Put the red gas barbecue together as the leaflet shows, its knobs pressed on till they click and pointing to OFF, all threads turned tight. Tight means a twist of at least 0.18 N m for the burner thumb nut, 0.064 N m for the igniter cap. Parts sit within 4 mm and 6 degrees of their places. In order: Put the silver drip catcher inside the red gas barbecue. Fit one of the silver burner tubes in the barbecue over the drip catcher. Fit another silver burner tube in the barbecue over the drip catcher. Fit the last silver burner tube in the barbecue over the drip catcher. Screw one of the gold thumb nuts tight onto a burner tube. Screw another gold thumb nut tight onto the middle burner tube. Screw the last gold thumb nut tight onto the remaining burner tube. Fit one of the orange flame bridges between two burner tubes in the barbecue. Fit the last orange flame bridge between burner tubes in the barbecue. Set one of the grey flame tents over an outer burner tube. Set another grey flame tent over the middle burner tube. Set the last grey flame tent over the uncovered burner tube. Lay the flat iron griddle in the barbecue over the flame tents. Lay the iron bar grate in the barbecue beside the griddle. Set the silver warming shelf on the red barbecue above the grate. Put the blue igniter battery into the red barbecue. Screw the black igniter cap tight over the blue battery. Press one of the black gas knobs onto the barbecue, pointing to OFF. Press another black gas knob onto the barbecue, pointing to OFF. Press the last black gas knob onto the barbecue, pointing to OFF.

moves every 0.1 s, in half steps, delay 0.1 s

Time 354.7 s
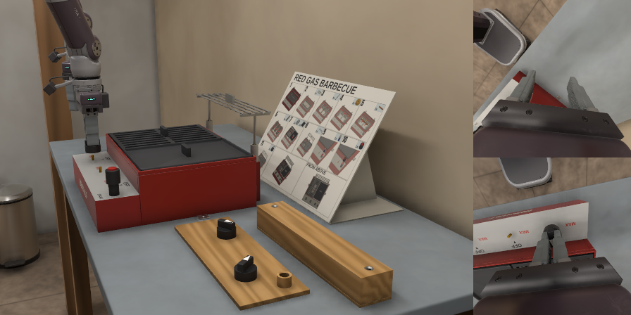C516 R409586577500600500460500592011e395475534 L391573628500600500552500585064e369457597

R493502506502500501500
R495504503
R498506500
R500508498
R499508496
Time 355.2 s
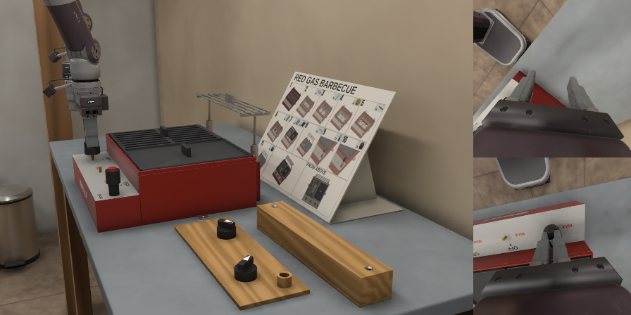C516 R408588578499600501460499592011e395477535 L391573628500600500552500585064e369457597

R499508496
R500508498
R500508498
R500508498
R499508496
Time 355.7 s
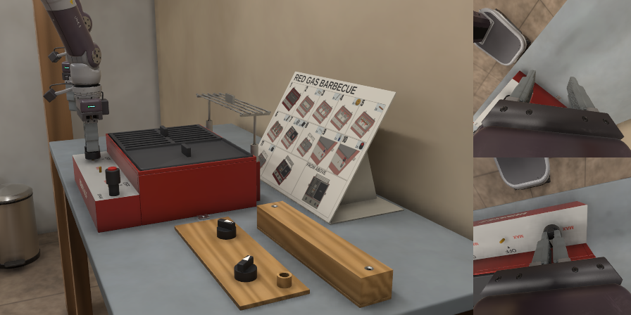C516 R408591578499600501460499592011e395479536 L391573628500600500552500585064e369457597

R499508496
R500508498
R500498498
hold
hold
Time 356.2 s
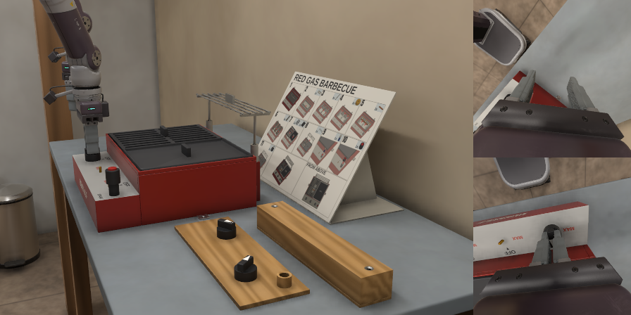C516 R408592578499600501460499592011e395481536 L391573628500600500552500585064e369457597

hold
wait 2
R499506496
R499512496
R499518496
R499522496
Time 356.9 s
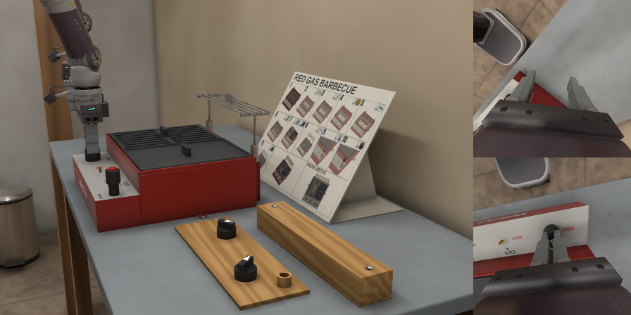C516 R408592578500600501460499592011e395481536 L391573627500600500552500585064e369457597

hold
hold
R500512498
R499504496
R499500496
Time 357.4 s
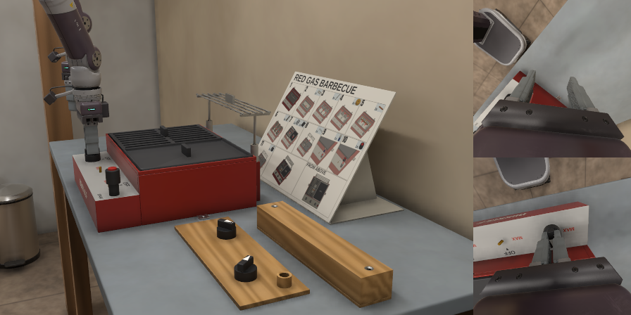C516 R408592578499600501460499592011e395481536 L391573628500600500552500585064e369457597

R500496498
R500494498
hold
hold
R499498496
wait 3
R499498496500500500510
R499498496500500500509
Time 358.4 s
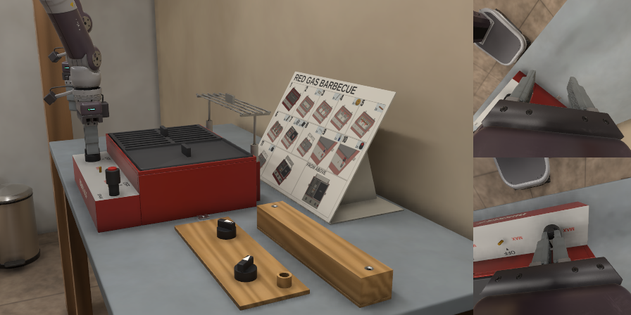C516 R408592578499600501460499592011e395481536 L391573628500600500552500585064e369457597

hold
hold
R498496499500500500540
R500478498500500498540
R503456495500502498527
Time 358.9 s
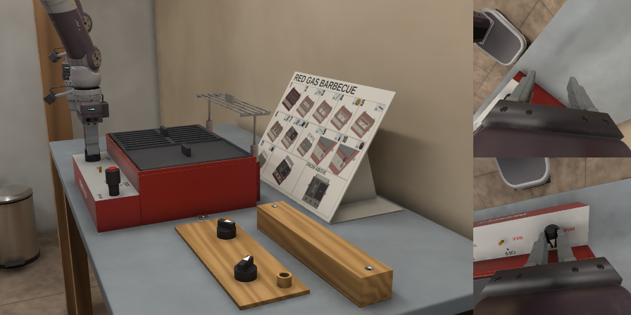C516 R408592578499600501460499592037e395480536 L391573628500600500552500585064e369457597

R519442477500508498500
R544436452500516500500
R566454433500524500500
R579478419498528500500
R586494414498530500500
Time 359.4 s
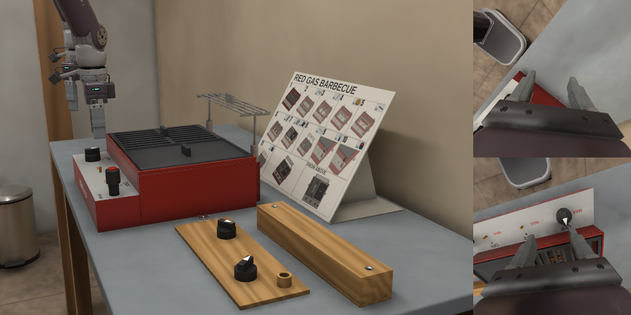C516 R416579569500600501471499596064e400467529 L391573628500600500552500585064e369457597

R586500414500530500500
R586502414500530500500
R588500411498530499500
R587500409498530499500
R586502412500532498500
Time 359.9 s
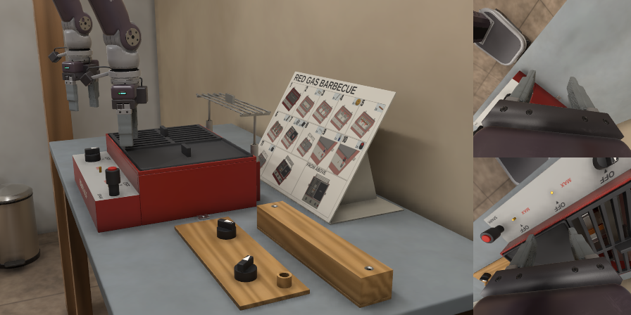C516 R440579547500600501498499600064e416463516 L391573628500600500552500585064e369457597

R586502412500532498500
R588502411500530500500
R588502411500530500500
R588502413498530499500
R586502414498532499500
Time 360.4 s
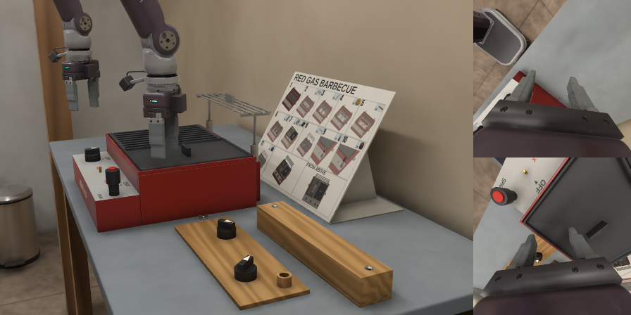C516 R464579524499600501526499596064e431465501 L391573628500600500552500585064e369457597

R586506414500532498500
R586516412500530498500
R582530415500528498500
R570548430500524498500
R551562449500518498500
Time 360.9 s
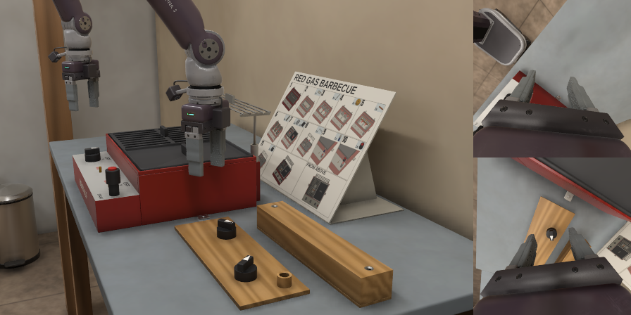C516 R488583501499600501552500585064e443475486 L391573628500600500552500585064e369457597

R529558468500510498500
R509544487
R501526496
hold
hold
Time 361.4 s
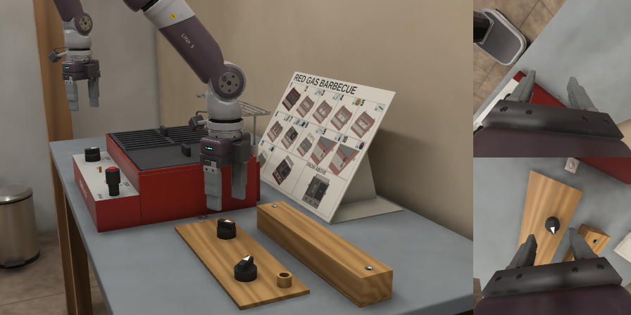C516 R495596494500600501560500580064e447490481 L391573628500600500552500585064e369457597

hold
hold
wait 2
R498510500500502500464
R497524503
R497534503
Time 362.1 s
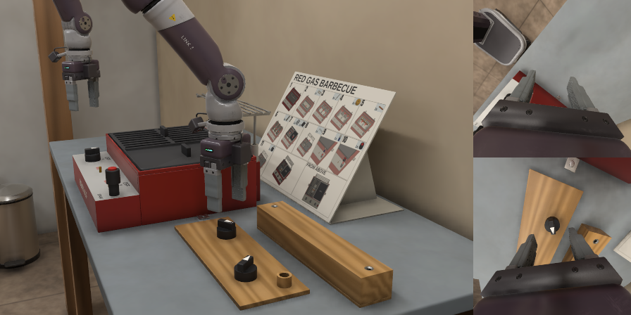C516 R495597494500600501560499580064e447491481 L391573628500600500552500585064e369457597

R497540503
R496536501
R498526500
R500516500
R498508499
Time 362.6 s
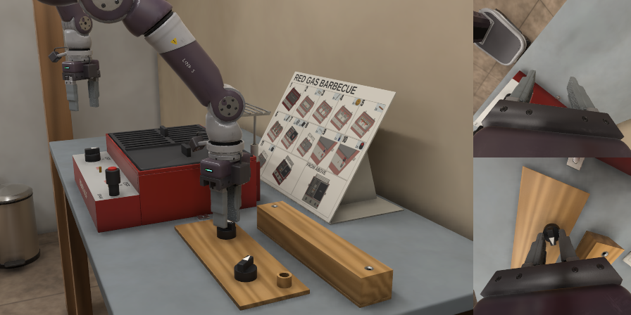C516 R495607495500600501560500580028e448500482 L391573628500600500552500585064e369457597

R498502499
hold
R500498498500500498472
hold
R498498499500500500500
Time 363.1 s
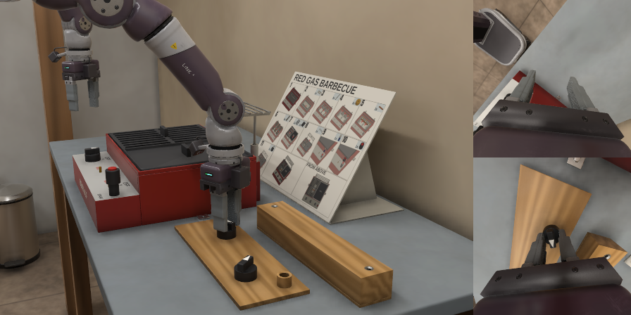C516 R495608495500600500560499580017e447501482 L391573628500600500552500585064e369457597

hold
hold
hold
R498476500
R494448501500498500500
R483420508500494500500
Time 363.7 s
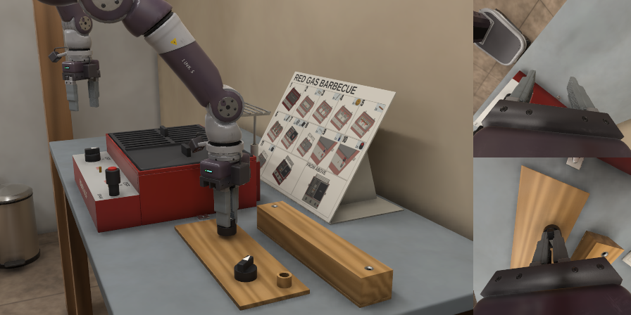C516 R495605495501600501560499580011e447499482 L391573628500600500552500585064e369457597

R470402520500488502500
R451402534499482502500
R433416547499476502500
R421434558500470502500
R412450562500466502500
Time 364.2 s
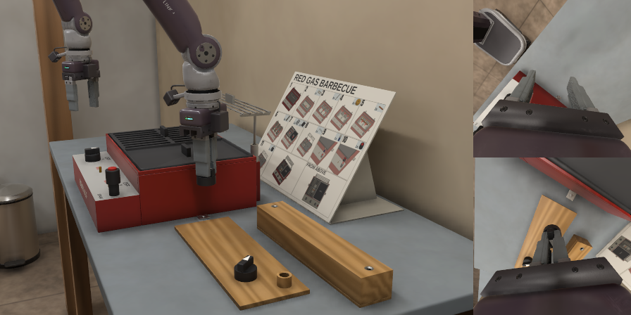C516 R483582504501600500546499589011e442473487 L391573628500600500552500585064e369457597

R407464565500462502500
R407474567500462502500
R406484570500462502500
R404490570500462502500
R403492568500462502500
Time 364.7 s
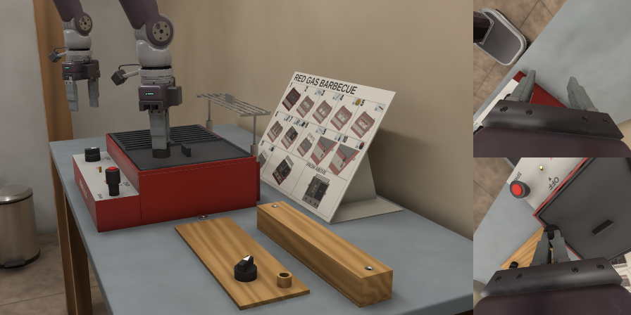C516 R458574522501600500513500599011e428459499 L391573628500600500552500585064e369457597

R403494568500462502500
R403496568500462502500
R403498568500462502500
R405508568500462502500
R412520564502464501500
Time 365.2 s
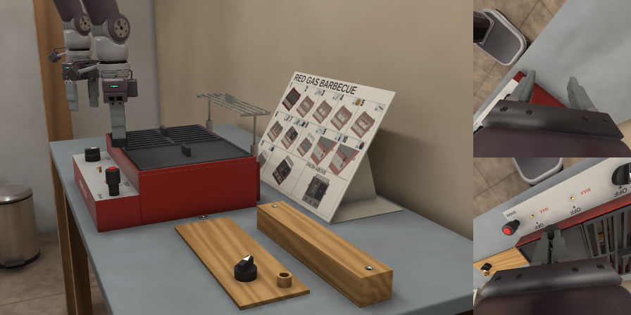C516 R432574541501600500478501598011e413456512 L391573628500600500552500585064e369457597

R432536549502472501500
R452550532500482502500
R475546514
R491534504502496500500
R498518499502498500500
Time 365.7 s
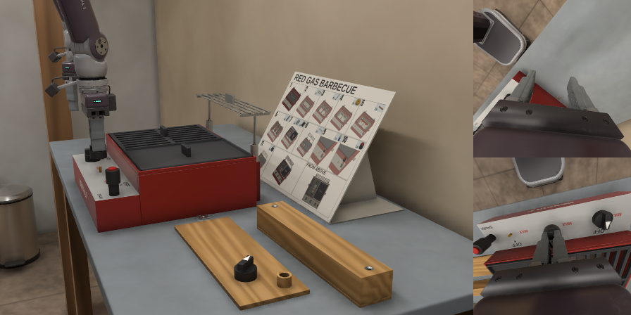C516 R419584551500600500461500592011e405464523 L391573628500600500552500585064e369457597

hold
hold
hold
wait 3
R498500499
R498504500502500500500
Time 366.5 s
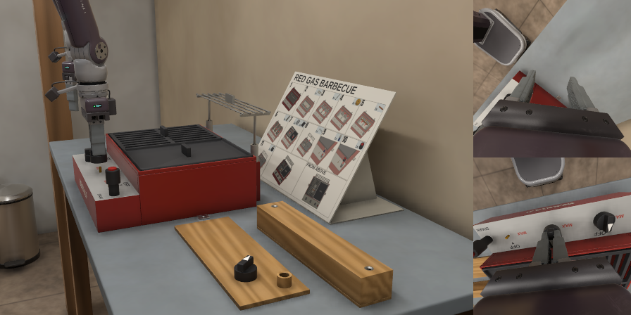C516 R419586551500600500460500592011e405466524 L391573628500600500552500585064e369457597

R500508500
R500508498
R500508498
R500508498
R500508498
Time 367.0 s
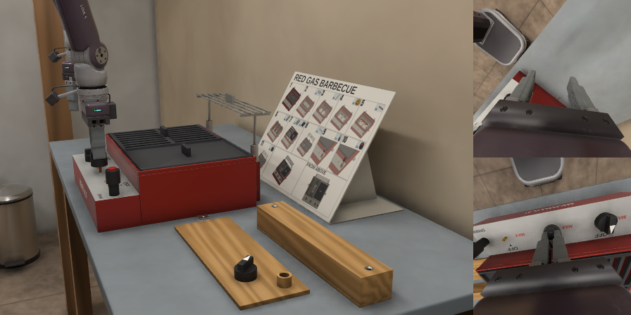C516 R419589552500600501460499592011e405468524 L391573628500600500552500585064e369457597

R500508498
R500510498
R498510499
R498508499
R498508499
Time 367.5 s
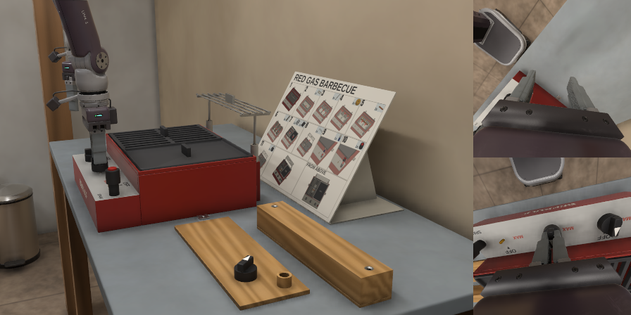C516 R419591552501600501460500592011e405471525 L391573628500600500552500585064e369457597

R498510499
R498510499
R500498498
hold
hold
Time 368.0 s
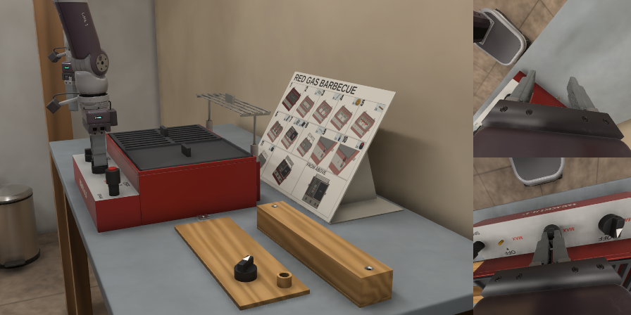C516 R419592552501600501460499592011e406472526 L391573628500600500552500585064e369457597

R498498499
hold
hold
R498506499
R498512499
R498518499
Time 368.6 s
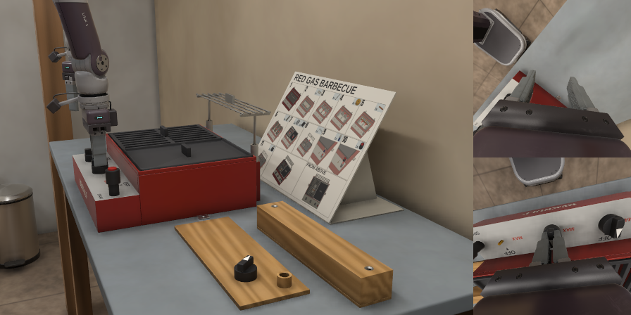C516 R419592552501600501460500592011e406472526 L391573628500600500552500585064e369457597

R498522499
hold
hold
R498512499
R498504499
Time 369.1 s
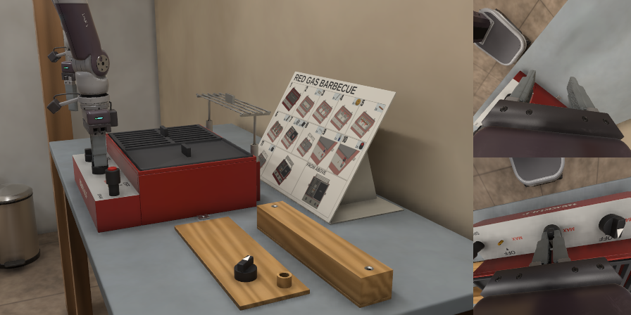C516 R419593552500600501460500592011e406472526 L391573627500600500552500585064e369457597

R498500499
R498496499
R498494499
hold
hold
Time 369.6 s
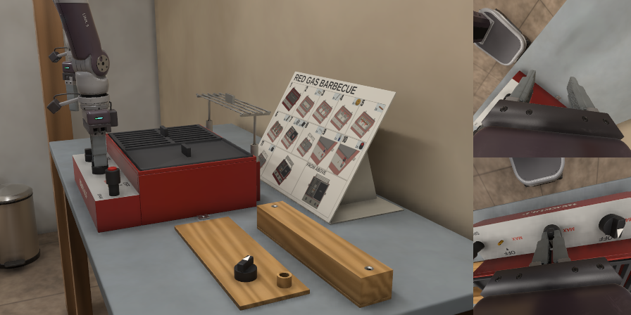C516 R419593552500600501460500592011e406472526 L391573628500600500552500585064e369457597

R497498497
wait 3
R497498497500500500510
R497498497500500500509
hold
hold
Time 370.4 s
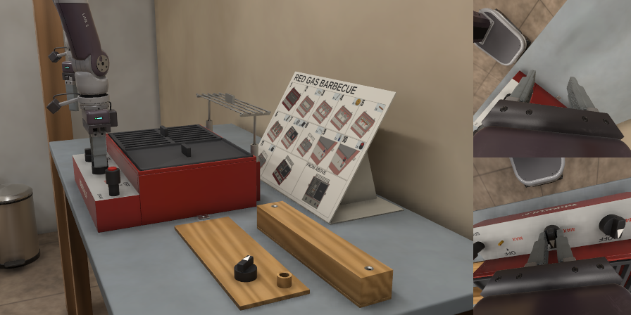C516 R419593552500600500460500592020e406472526 L391573628500600500552500585064e369457597

R502490500500500500540
R500468500500500500540
R505448488500498500536
R525438465500494500500
R548446441500492502500
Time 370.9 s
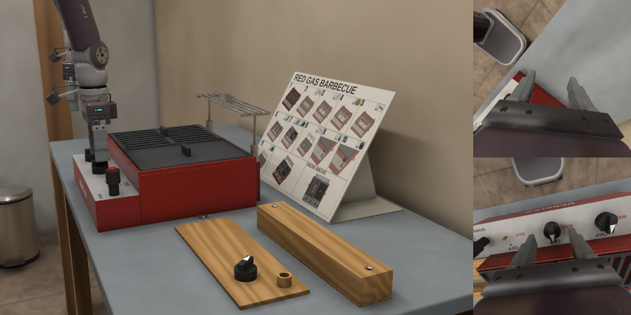C516 R420586551500600501460500591064e405466524 L391573628500600500552500585064e369457597

R563470421500492502500
R573490411498492500500
R577500408
R574504406
R574504406500498498500
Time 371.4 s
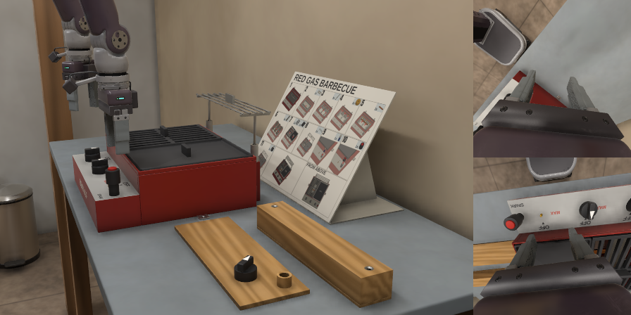C516 R437579531499600501453499589064e417459509 L391573628500600500552500585064e369457597

R574504406500496498500
R574504406498496499500
R576504406498494499500
R576504406500488500500
R576504406500484500500
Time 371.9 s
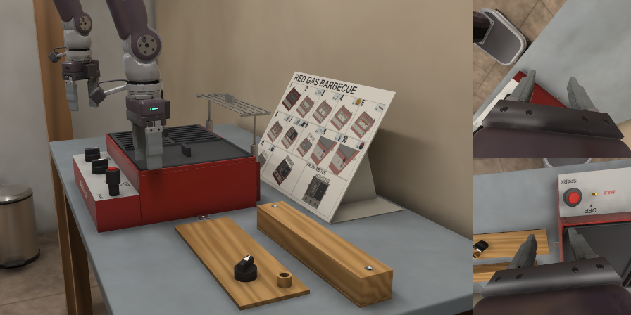C516 R458580507500600501450499587064e431460492 L391573628500600500552500585064e369457597

R577504408498480499500
R575504408498478499500
R575504408500476498500
R576506406500474498500
R576506406498474499500
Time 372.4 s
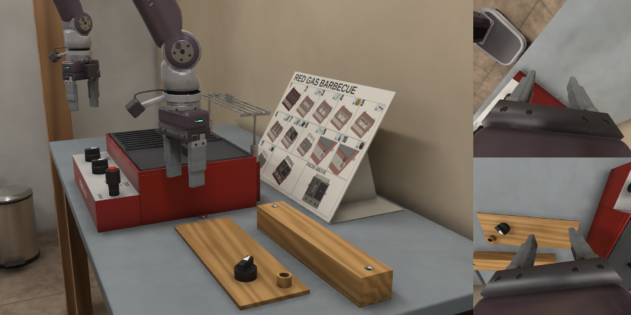C516 R479581483499600501434498575064e441467475 L391573628500600500552500585064e369457597

R575508408498472499500
R575518408500470498500
R566530416500472498500
R552548432500478498500
R536556454497484497500
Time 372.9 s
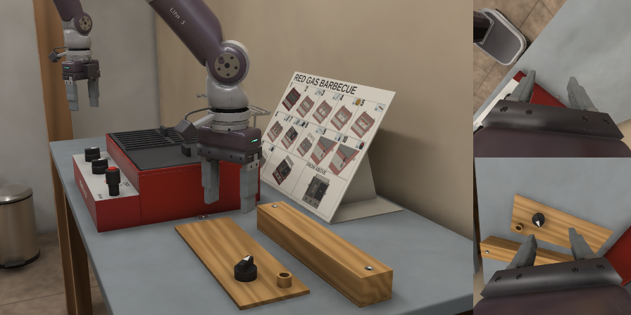C516 R499586459499600501417498556064e448482459 L391573627500600500552500585064e369457597

R517548477
R504532493500498498500
R498516499
hold
hold
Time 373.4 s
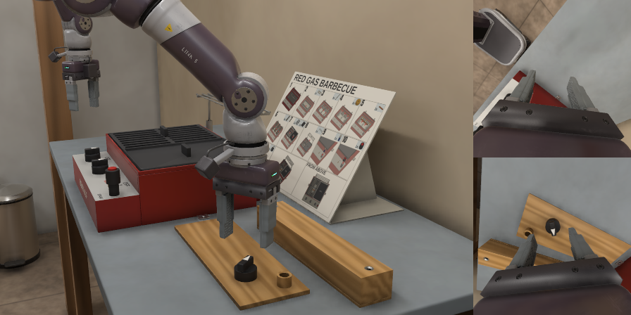C516 R505596453499600501413499550064e450497456 L391573627500600500552500585064e369457597

hold
hold
hold
R499498502
hold
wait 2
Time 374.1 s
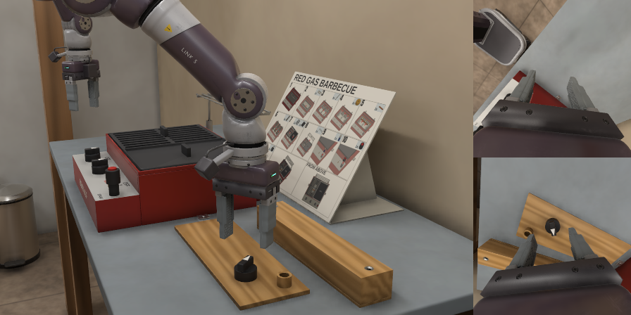C516 R505596453500600501413499550064e450497456 L391573627500600500552500585064e369457597

R498510500500498500464
R497522503
R497532503
R497538503
R497536503
